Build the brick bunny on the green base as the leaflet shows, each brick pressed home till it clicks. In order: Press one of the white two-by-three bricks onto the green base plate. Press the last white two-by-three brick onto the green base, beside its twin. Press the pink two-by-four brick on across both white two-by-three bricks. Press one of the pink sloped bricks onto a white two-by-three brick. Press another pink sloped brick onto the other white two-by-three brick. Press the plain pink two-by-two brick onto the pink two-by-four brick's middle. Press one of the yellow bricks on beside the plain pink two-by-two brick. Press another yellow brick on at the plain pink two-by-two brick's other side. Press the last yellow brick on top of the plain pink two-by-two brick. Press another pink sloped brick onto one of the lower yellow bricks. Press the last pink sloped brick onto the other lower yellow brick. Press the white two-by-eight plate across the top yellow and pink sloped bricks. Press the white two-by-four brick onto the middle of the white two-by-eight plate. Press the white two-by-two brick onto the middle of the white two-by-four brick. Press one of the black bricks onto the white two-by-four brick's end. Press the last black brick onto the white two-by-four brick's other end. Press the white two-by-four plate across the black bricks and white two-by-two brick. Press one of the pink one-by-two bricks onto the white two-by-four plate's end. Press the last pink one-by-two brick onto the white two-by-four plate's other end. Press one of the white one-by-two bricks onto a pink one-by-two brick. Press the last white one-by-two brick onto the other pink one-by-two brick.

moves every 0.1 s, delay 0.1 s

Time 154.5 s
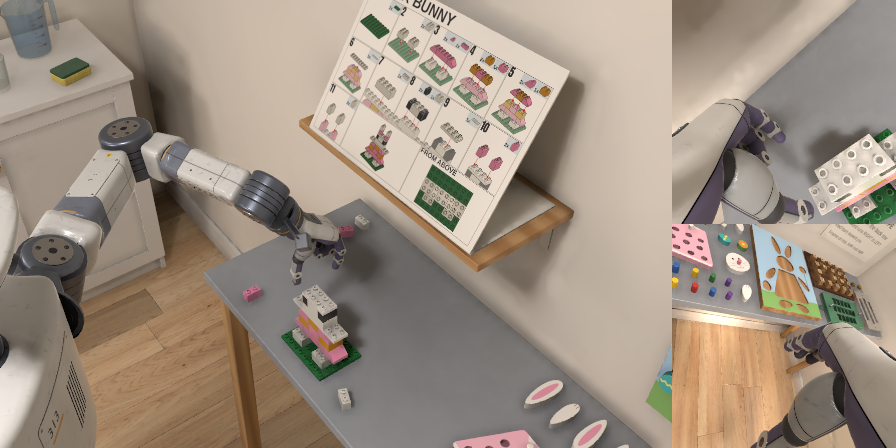C541 R495731347500600500600500507096t515488623i521606624m504606625r487607622l472604602e448720274 L491752507494600497415494447046t515496625i515414625m507457574r490460566l479461560e405711540

L499523549501510498500t500497500i500508500m500500499r500500499l500500499
L500523549501510498500t500499500i500501500m500500501l501500500
L501524549500511498500t500493500i500504500m500500499l500500499
L504524550500511498500t500498500i500496500m500500501l500500501
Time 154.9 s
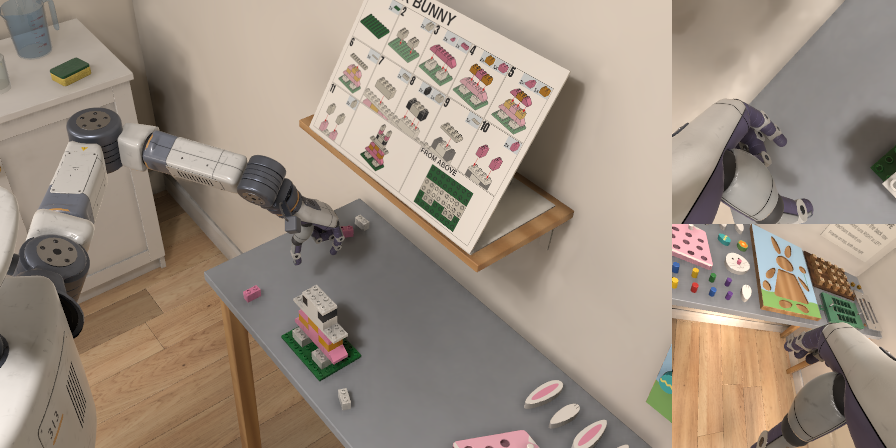C541 R495731347500600500600500507096t515488623i521606624m504606625r487607622l472604602e448720274 L490762527496600499408496460041t515494625i515419625m507457574r490460566l479461559e390707541

L508522550501511498500t500501500i500499500
L513518549501510498500t500499500i500497500r500500501
L518515549501510498500
L522511547501508498500
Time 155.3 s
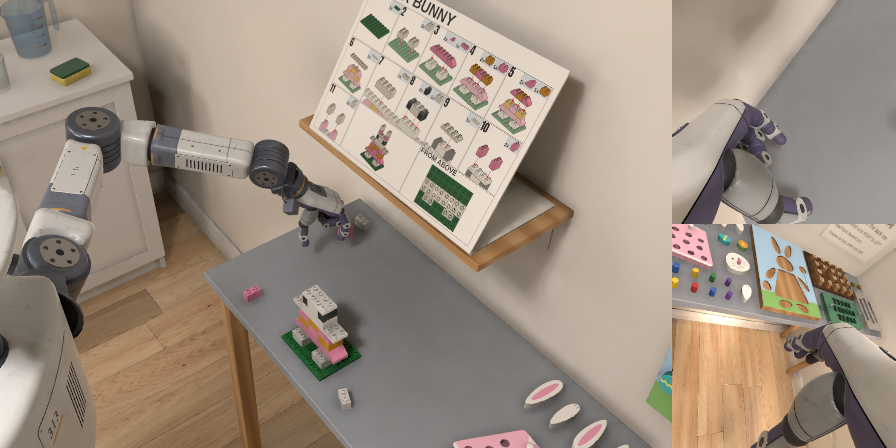C541 R495731347500600500600500507096t515488623i521606624m504606625r487607622l472604602e448720274 L494770548498600499403498475041t515492625i515417626m507457574r490460566l478461560e389706541

L525508545501506499500
L522508537501504499500
L515509524e521507498
L507507512
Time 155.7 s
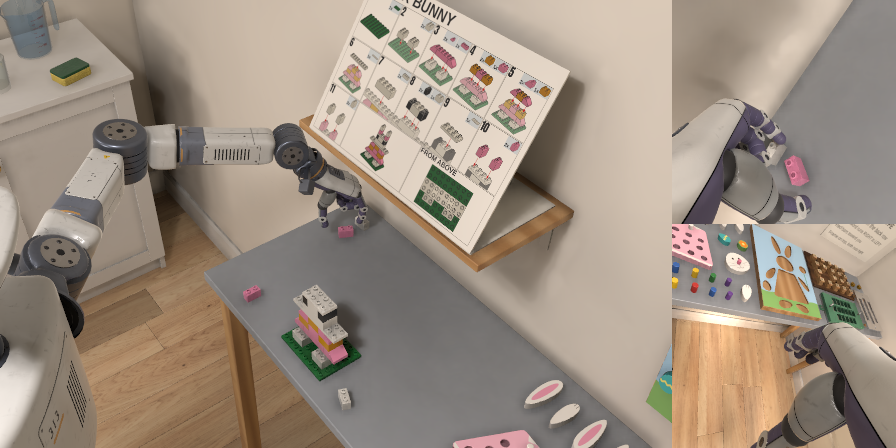C541 R495731348500600500600500507096t515488623i521606624m504606625r487607622l472604602e448720274 L503774565500600500402500483040t515491625i515416626m507457574r490460566l478461560e400712541

L503502504
L500501501
hold
hold
L500510500t500495500i500506500
